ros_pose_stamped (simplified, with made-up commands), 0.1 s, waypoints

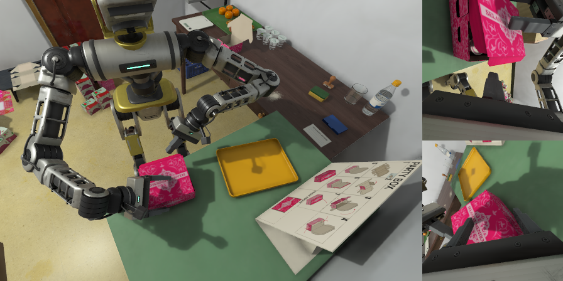R 485 -19 926, -9 78 -62, 80 -31 -51, 88. L 337 32 938, 16 -72 -68, -13 -69 71, 0. Base. Camera 735 -4 1570, -51 25 -82, 34 94 7
right_pose: {position: {x: 0.4848, y: -0.0195, z: 0.9261}, orientation: {x: -0.794, y: -0.422, z: -0.162, w: 0.406}}
right_gripper: {position: 0.0879}
left_pose: {position: {x: 0.3370, y: 0.0315, z: 0.9382}, orientation: {x: 0.915, y: -0.028, z: 0.102, w: 0.390}}
left_gripper: {position: 0.0000}
base: {forward: 0.0000, left: 0.0000, turn_left: 0.000}

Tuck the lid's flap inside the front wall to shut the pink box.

right_pose: {position: {x: 0.4783, y: 0.0083, z: 0.9266}, orientation: {x: -0.784, y: -0.441, z: -0.175, w: 0.400}}
left_pose: {position: {x: 0.3377, y: -0.0018, z: 0.9357}, orientation: {x: 0.919, y: -0.026, z: 0.102, w: 0.379}}
left_gripper: {position: 0.0001}
base: {forward: 0.0001, left: 0.0001, turn_left: 0.000}
